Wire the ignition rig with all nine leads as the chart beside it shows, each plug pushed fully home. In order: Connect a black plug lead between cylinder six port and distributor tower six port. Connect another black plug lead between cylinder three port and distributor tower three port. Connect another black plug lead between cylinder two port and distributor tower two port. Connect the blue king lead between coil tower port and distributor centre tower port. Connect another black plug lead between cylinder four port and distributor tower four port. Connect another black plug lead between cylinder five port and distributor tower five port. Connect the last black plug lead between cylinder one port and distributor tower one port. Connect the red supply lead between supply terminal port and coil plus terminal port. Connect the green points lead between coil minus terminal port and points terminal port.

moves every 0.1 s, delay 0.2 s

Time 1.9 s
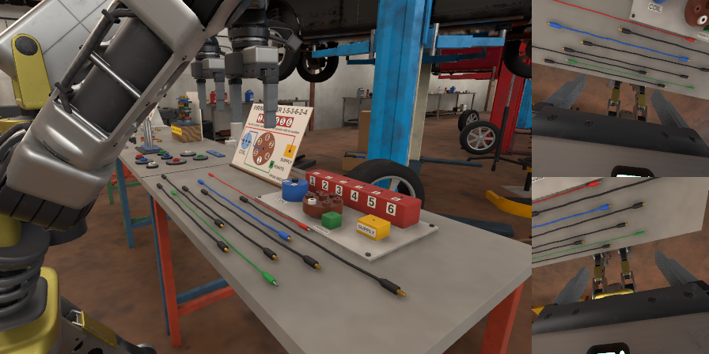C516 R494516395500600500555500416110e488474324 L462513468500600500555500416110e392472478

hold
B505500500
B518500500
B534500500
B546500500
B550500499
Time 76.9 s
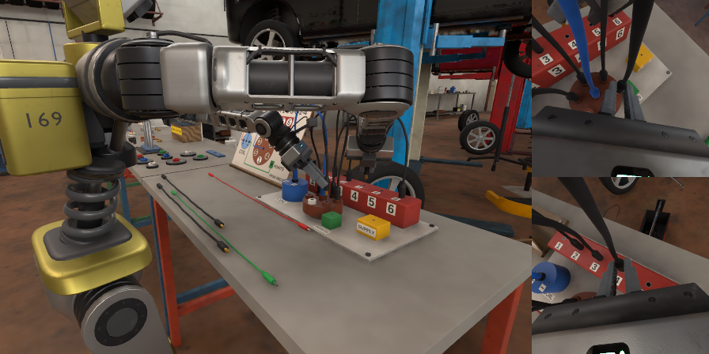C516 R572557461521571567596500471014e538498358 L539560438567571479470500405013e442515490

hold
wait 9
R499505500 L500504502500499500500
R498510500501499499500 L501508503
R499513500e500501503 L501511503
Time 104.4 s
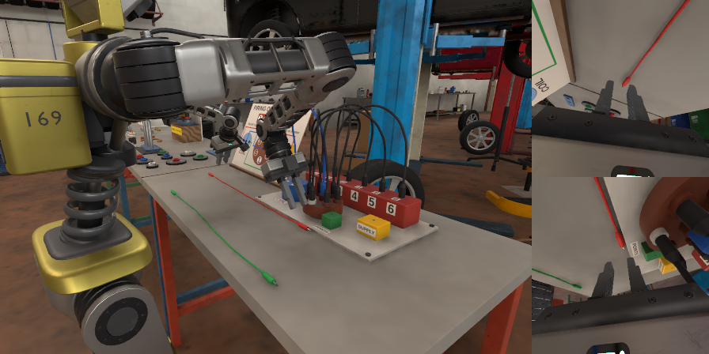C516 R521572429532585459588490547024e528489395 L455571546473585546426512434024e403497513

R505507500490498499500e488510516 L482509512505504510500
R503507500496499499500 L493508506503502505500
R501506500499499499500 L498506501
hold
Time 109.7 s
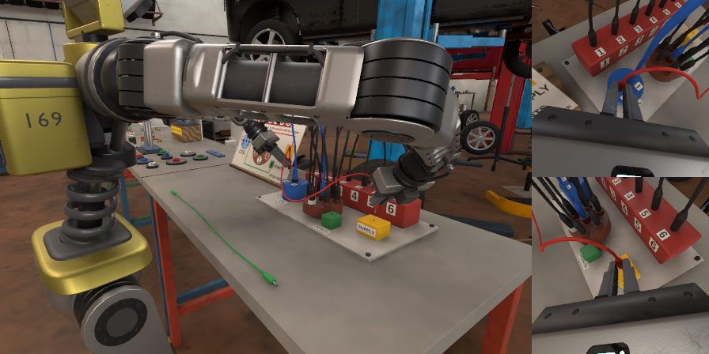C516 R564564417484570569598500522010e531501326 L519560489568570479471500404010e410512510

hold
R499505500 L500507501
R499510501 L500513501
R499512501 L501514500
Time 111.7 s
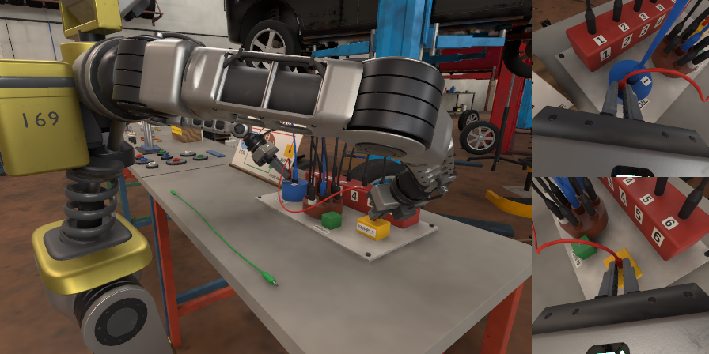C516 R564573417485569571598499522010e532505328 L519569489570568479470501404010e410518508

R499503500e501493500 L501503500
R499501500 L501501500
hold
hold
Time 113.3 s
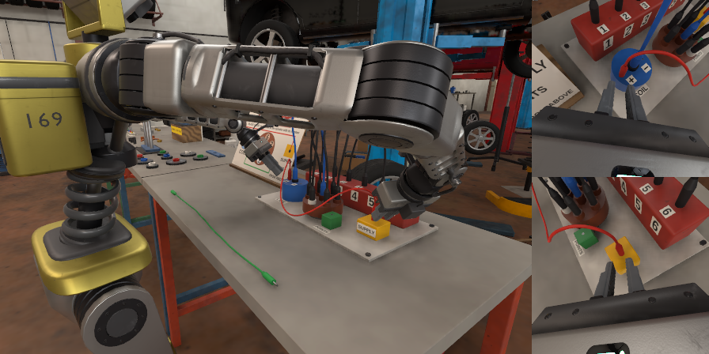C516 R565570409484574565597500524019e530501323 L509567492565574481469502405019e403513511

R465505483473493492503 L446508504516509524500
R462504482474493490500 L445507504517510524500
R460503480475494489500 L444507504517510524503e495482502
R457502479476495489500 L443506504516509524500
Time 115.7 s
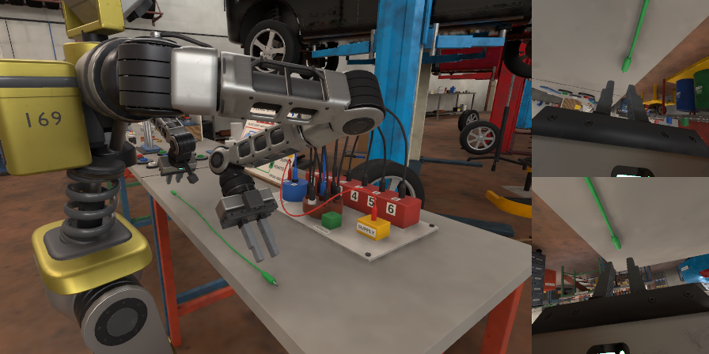C516 R500575375538571441584500554022e536506375 L419576502462571559416500446022e394503514

R501518499 L500517500
R500515500 L500515500
R500511500 L500511500
R500507500 L500507500
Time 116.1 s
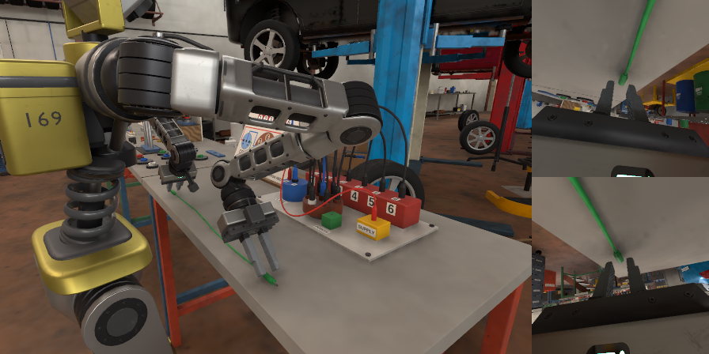C516 R501583374538571440584500554022e535510375 L418583502462571560416500446022e396506513

R500504500 L500504500
R500503500
hold
R500503500500500500478 L500503500499501500478
hold
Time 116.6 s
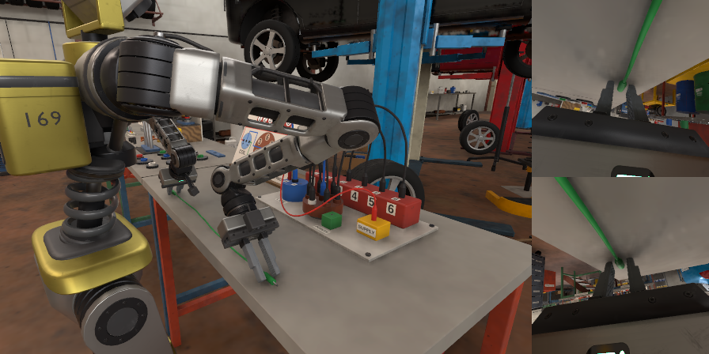C516 R501585374539570440584500554022e534512376 L418585502462570560416500446022e397508513

hold
hold
hold
hold
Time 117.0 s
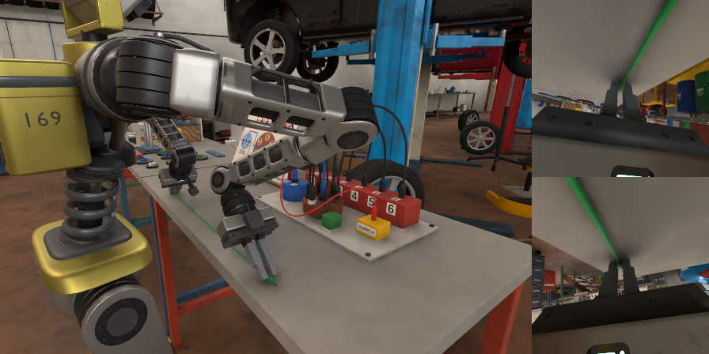C516 R501585374539570440584500554010e534512376 L418585502462571560416500446010e397508513

R501498500502501500500 L500498499500499499500
R502493502503502500500 L502492499500497497500
R504482507508505499500 L512480496500493492500
R506475513513509497500 L524472492500489486500e501485502
R509477518518513496500 L535473489500485482500
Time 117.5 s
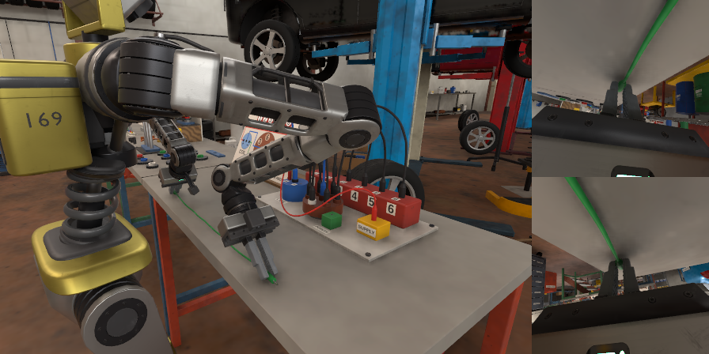C516 R501584375538571441585499553010e535511375 L419584502462571559417502445010e396507513

R512483522520515496500 L542478487500483479500
R514486525521515496500e504480476 L545481487500482477500e518488499
R514487526521515495500 L547482486500482477500e523485498
R514487526521515495500 L548481486500482477500e522489497
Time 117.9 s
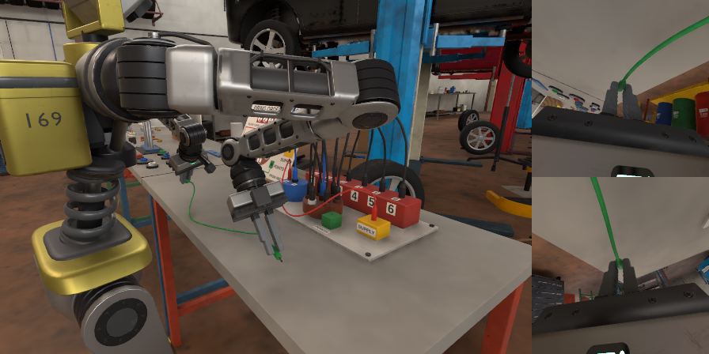C516 R504576381534581452591485538010e538501365 L430574498469579553430518431010e399503514

R515487526521515496500 L549481486500482477500
R515487526521515496500 L549480487500482477500
R516486526521515496500 L549480487499483477500
R516486527521515496500 L549480487499483477500
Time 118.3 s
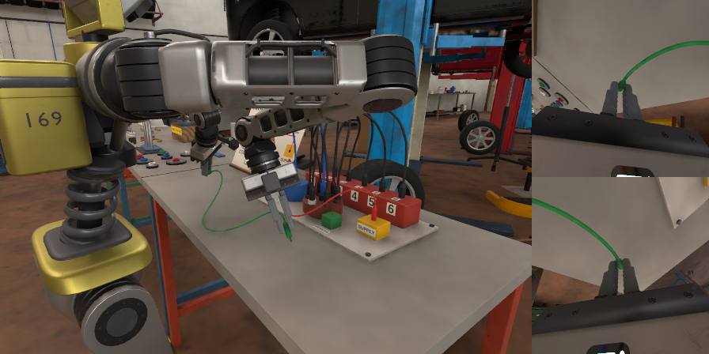C516 R512569393531591474595469506010e539495356 L453565491486588545465539415010e408498512

R516486527521514495500 L550480486499483478500
R517487526521514495500 L550481487500483478500
R517487526522514496500 L550482487500482477500e527498488
R517488525522515496500 L550483488499482477500e527498486
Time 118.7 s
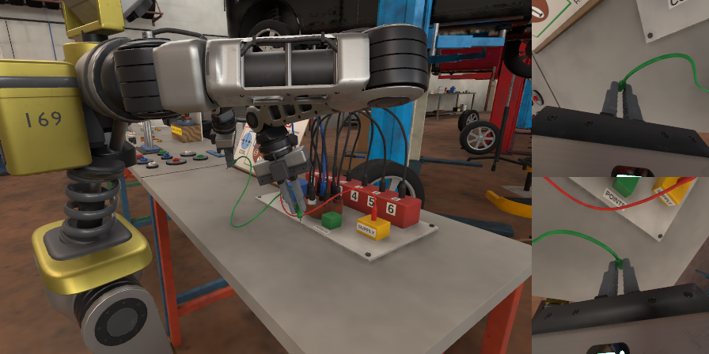C516 R519563405535594496590466474010e538494349 L474556484505590542503542409010e418498509

R517488524522515496500e499500493 L550483488499482477500e526500486
R518488524522514496500 L549485489499482477500
R520489523522514496500 L548488490500482476500
R521493521522515496500 L548494492500482476500
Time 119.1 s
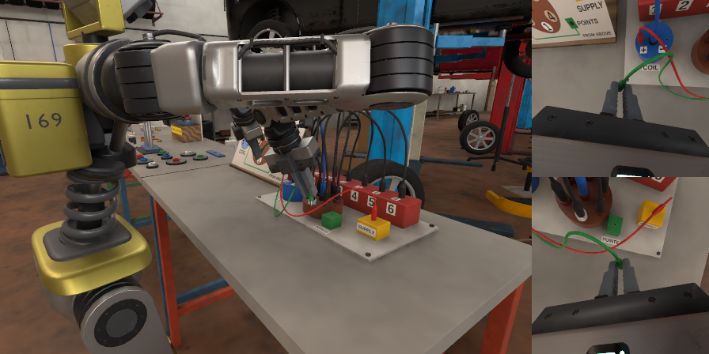C516 R525558414541590515581472448010e537494344 L493549479521587544536535414010e430498503

R521498520521515496500 L546501495499482477500
R520511518518512497500 L540518500499484480500
R517523515514509498500 L532532504500488485500
R511525509508506498500 L520533505500494491500
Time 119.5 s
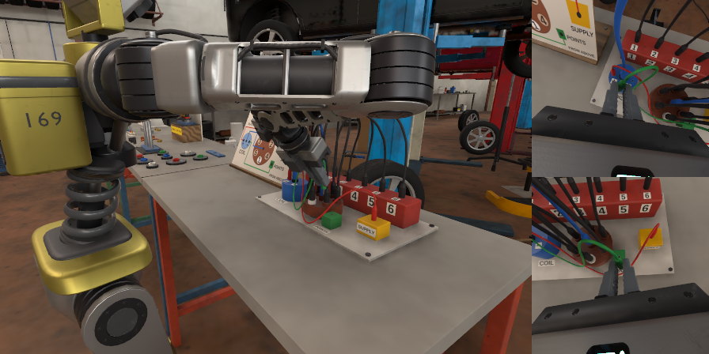C516 R536555425554577533562490422010e537497343 L517545474538577552571512430010e442502493

R506520504503502499500e500508506 L509526505500498496500
R502513502501500500500 L502517504
R501507501 L500510503
L500504502500500500500
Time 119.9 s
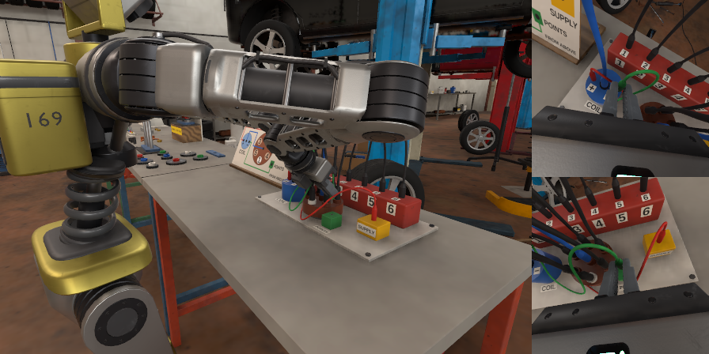C516 R541564429559571538554499416010e537504345 L527557476543571556580500439010e445511488

hold
hold
L500494501
L500487501501499500500
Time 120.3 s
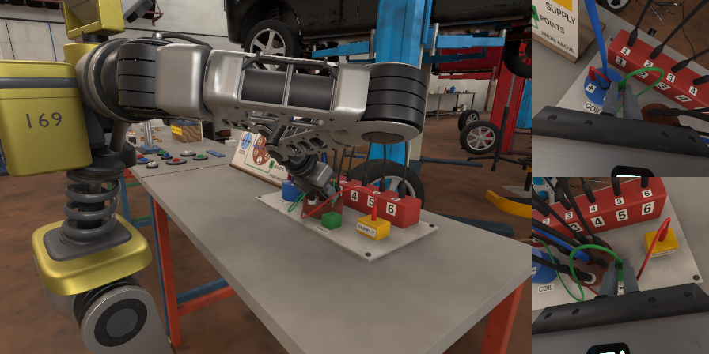C516 R542566429559571539555500416010e537504346 L527560476543571556580500439010e445512487

L500482501
L500481500
L500488501
L500496500
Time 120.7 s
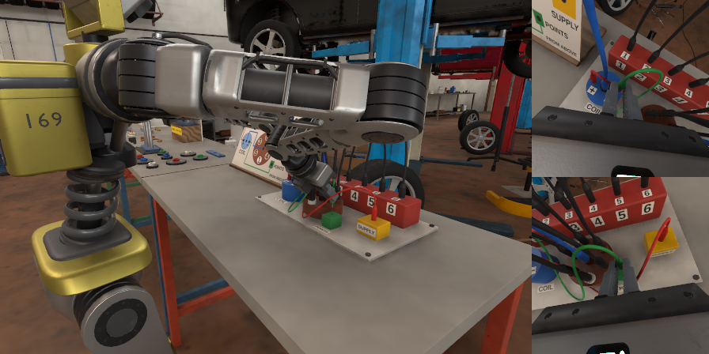C516 R541566429559571538555500416010e537504346 L527556477542571557580500440010e445510488

hold
hold
L504501502500501499500
L508503504
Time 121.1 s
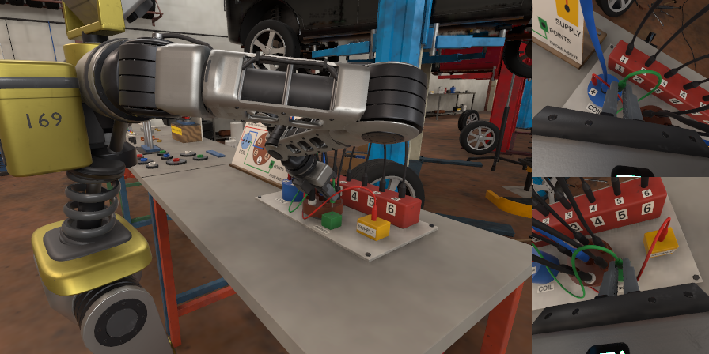C516 R541566429559571538555500416010e537504346 L527552477542571557580500440010e445509488

L507509504
L504515502
L501520500
L500520499
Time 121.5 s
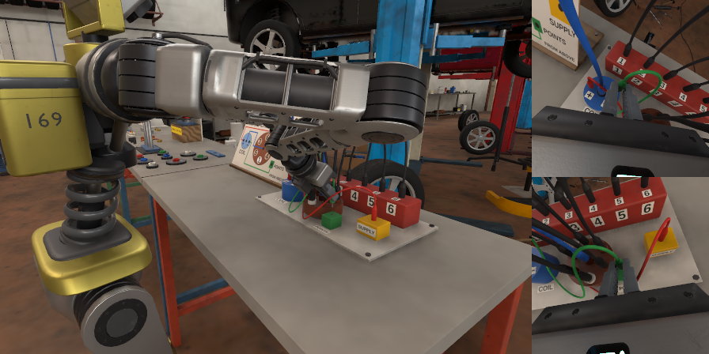C516 R542566429559571538555500416010e537504346 L529555478543570557580500439010e446510487

L498515499e499505499
L496509498499500500500
L495504497
L494502497
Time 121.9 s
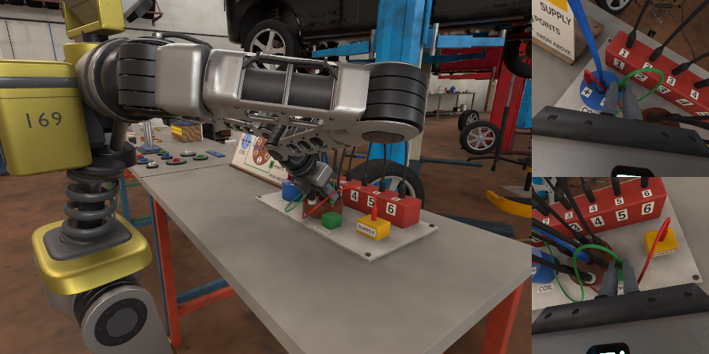C516 R542566429559571538555500416010e537504346 L529562478543570557580500439010e446513486

L496500498
hold
hold
hold
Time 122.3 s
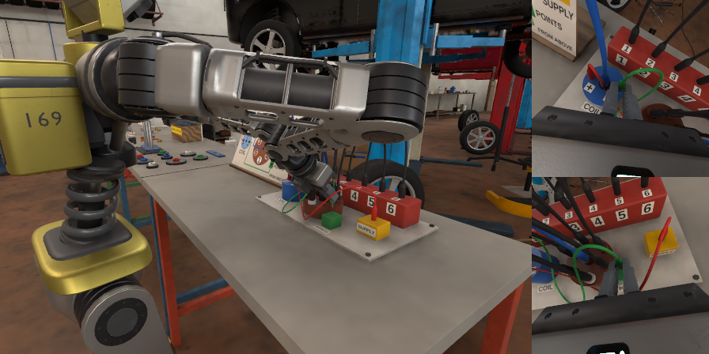C516 R541566429559571538555500416010e537504346 L527563477543571556580499439010e445514487

R499505500 L500503500
R499511499 L499507500501500501500
R499513499 L499508500
R500511500 L500506500500500500500
R500510500500501500500 L500507500
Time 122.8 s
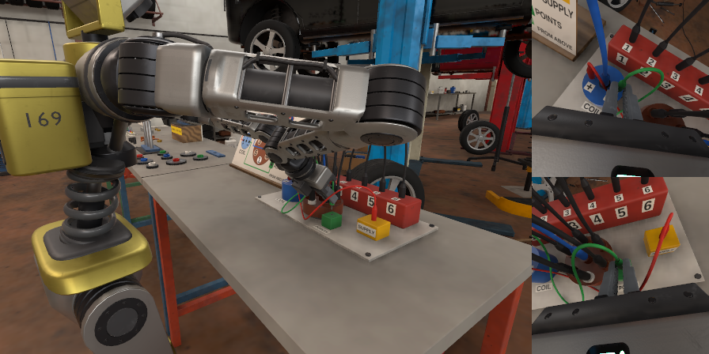C516 R541567429559571538555500416010e537505346 L527564477543571556580500440010e445515487

R500509500 L500508500
L500506500
hold
R499504500
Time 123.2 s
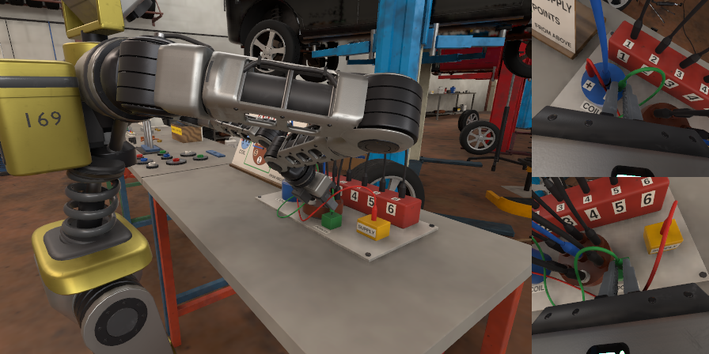C516 R541571429560570538554500416010e537508347 L527566477543570557580500440010e445516486

hold
hold
R499507500 L500507500
R499513500 L500513500
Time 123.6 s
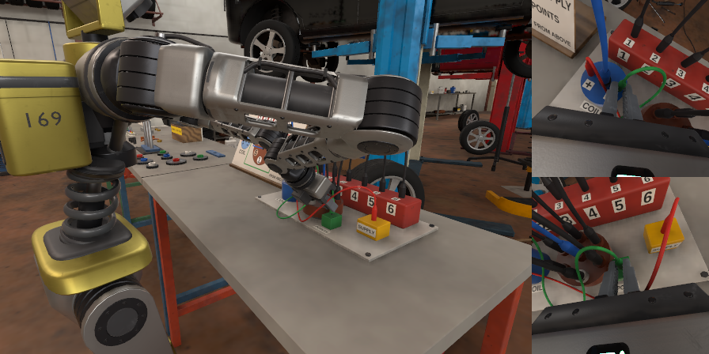C516 R541572429560570538554500416010e537508347 L527567477543570557580500440010e445516486

R499519499 L500519500
R499523499 L499523500
R498520499498499503500 L499520500
R499519499 L500519500
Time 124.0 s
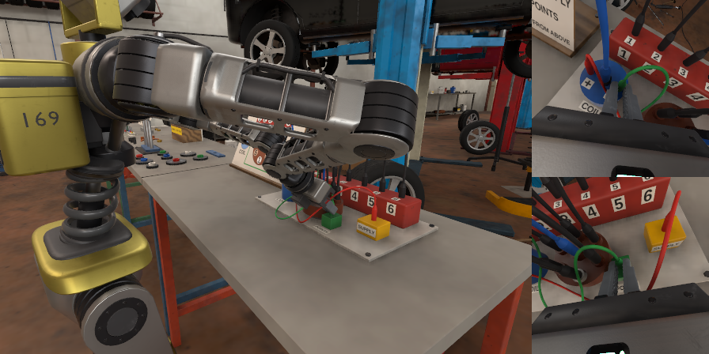C516 R541574429562568539553500415010e537510348 L527569477544568558580500440010e445518485

R499511499 L500511500e500499501
R500503500 L500503501e500495503
R500501500 L500502501
hold
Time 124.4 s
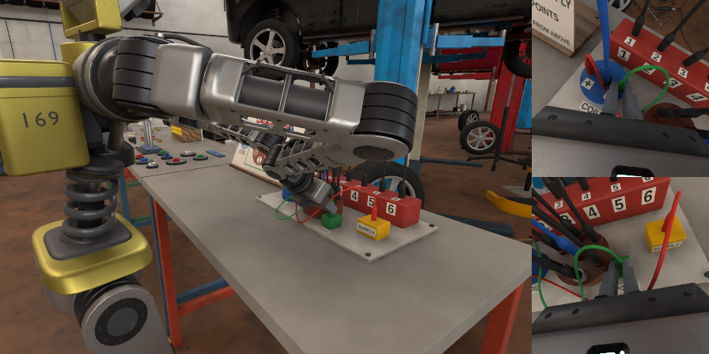C516 R541574429562568539554500416010e536510347 L527569477544569558580500440010e445518485

hold
R499501500499500501510 L500501501499500501510
R499501500499500501509 L500501501500500501509
R500500500
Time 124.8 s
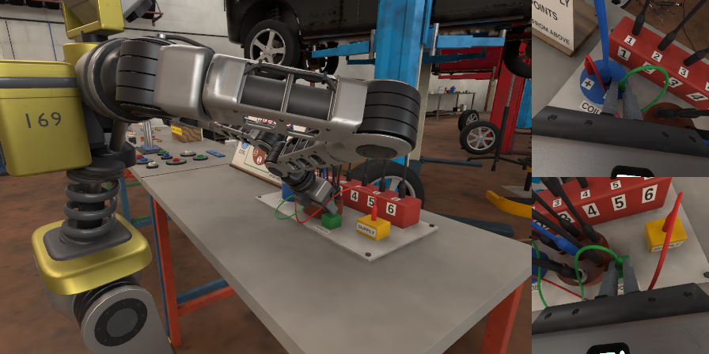C516 R542574429560570539554500416012e537509347 L527569477543570557580500439011e445517486

L500501499500500500500
R500499499 L500500499
R497496498 L498496497
R493491495e501494498 L495491493
R488485492 L491485488
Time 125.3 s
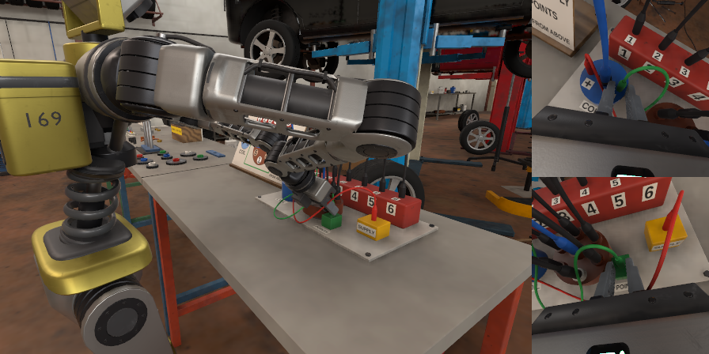C516 R541574429559571538554500416019e537509347 L527569477543570557580500440019e445517486

R483480489 L488480483
R480476487 L486476481
R480476486 L486476480e503487501
R483479488 L488480483
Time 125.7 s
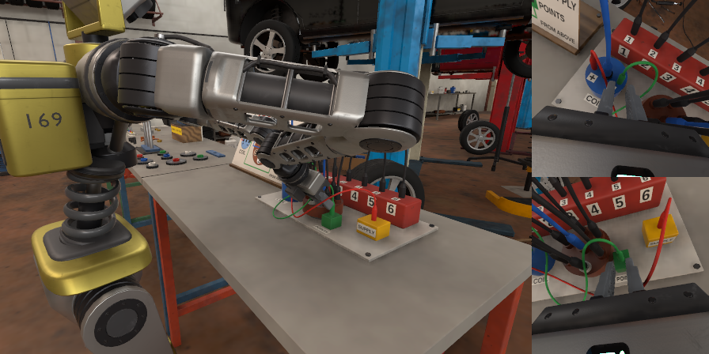C516 R536568426559571538554500416019e537507345 L523563472543570556579500439019e445515487

R487485491 L491485487
R493492496 L495492494
hold
L500500500
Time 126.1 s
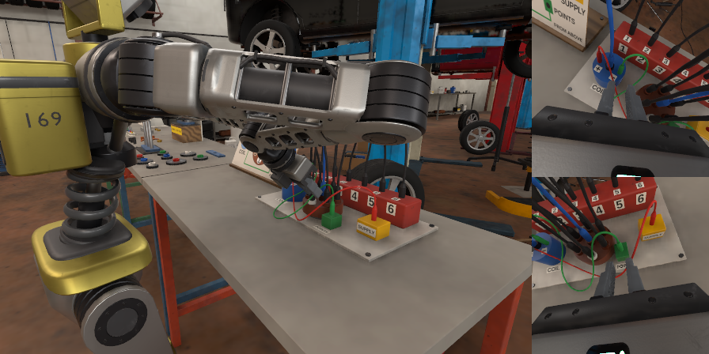C516 R528559421559571538554500416019e537504343 L518554465543570557580500439019e446511487

hold
hold
R499497499 L499497499
R500493498499501501500 L496492498499500501500
R508490497495502505500 L489487501497501502500
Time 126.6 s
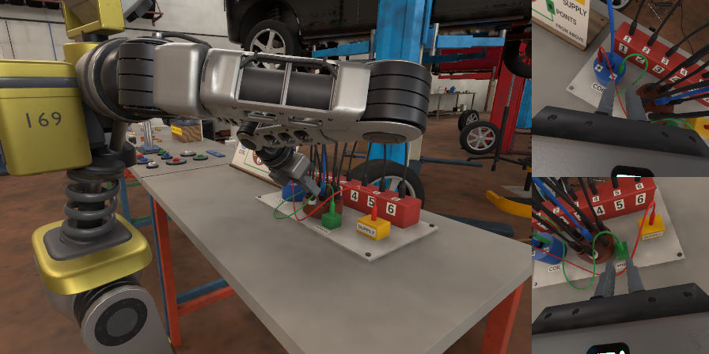C516 R528558421559571538554500416019e537504343 L517553464543570557580500440019e446511487

R518490495490502510506 L481486507495502503506
R525493490487502514500e498479483 L473491514492502505500
R527495482485503517505 L468496518490501508505
R521490470485502518500 L464497518488500510500e469498524
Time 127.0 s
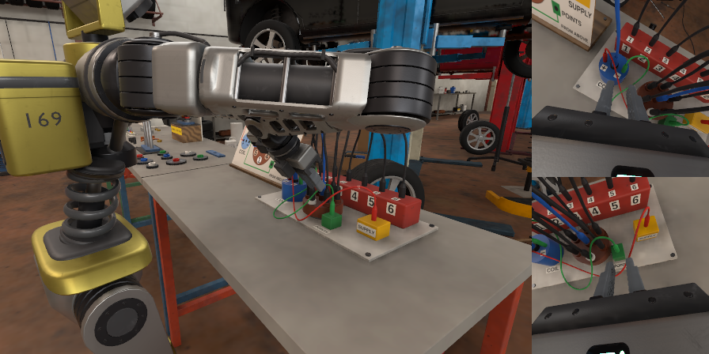C516 R531555419554578531553497415025e536500340 L513549465542574553579500438025e443509491

R512485459487500518505 L462496516486498511505e468498522
R508486454489500517500 L464497514486498511500e469499519
R508489456492500516500 L468499513488499510500e473498515
R506493464496499513500 L476499510491499507500e479496511
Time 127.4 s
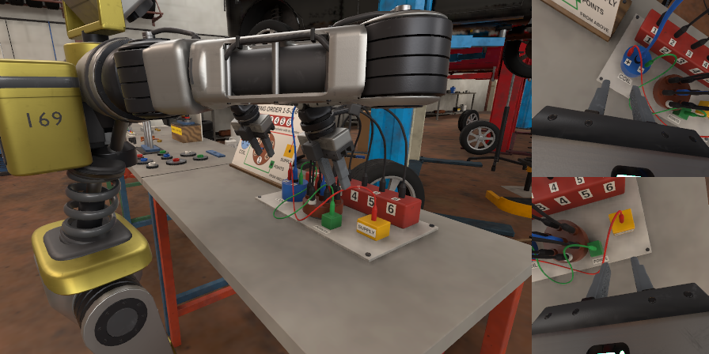C516 R540551409535592514552494415035e533493329 L500547472533585541578500438035e430508502

R503495472499499508500 L485499506494499505500e487494507
R501497482500499504500 L492500504496499503500e493493504
R500499491500500502500 L496500502e497493502
R500500497 L498500502499500501500e497495502
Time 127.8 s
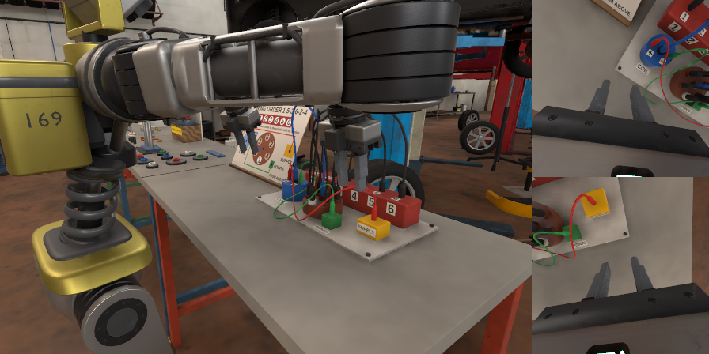C516 R542546391514599507554499416035e526493315 L487546477520594526579500439035e420507507

hold
hold
hold
hold
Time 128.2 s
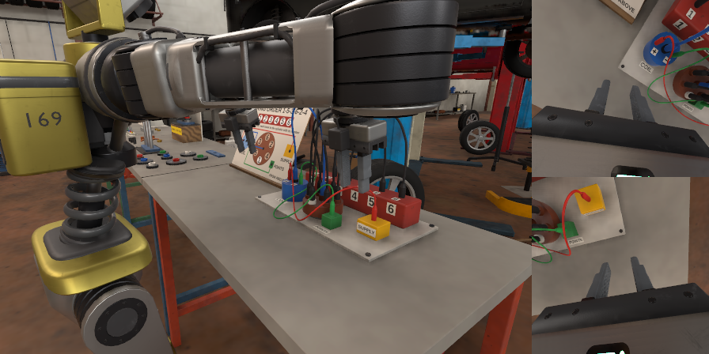C516 R542546388512599507554500416035e524494313 L486546478519595524579500439035e419505508

hold
hold
hold
hold
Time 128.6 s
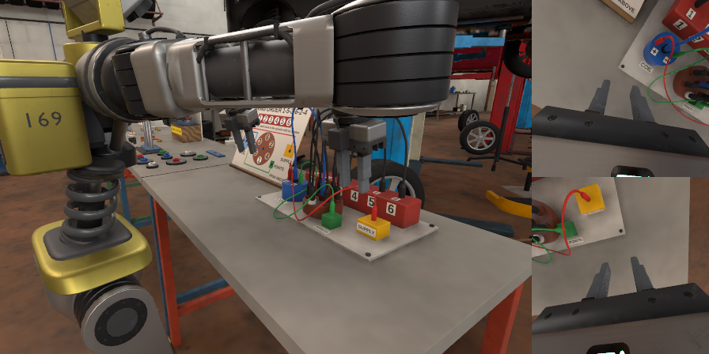C516 R542546388512599507554500416035e524494313 L486546478519595524579500439035e419505508

hold
hold
hold
hold
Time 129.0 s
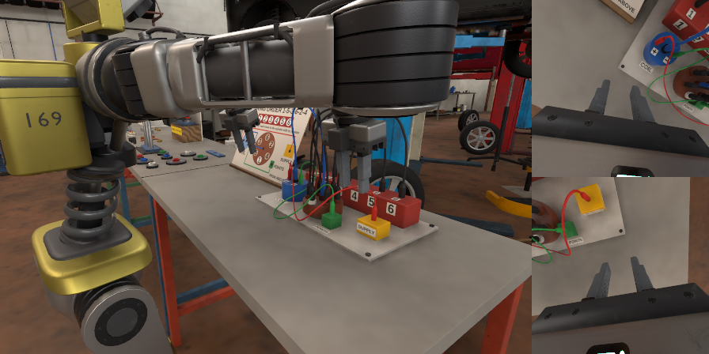C516 R542546389512599507554500416035e524494313 L486546478519595524579500439035e419505508

done
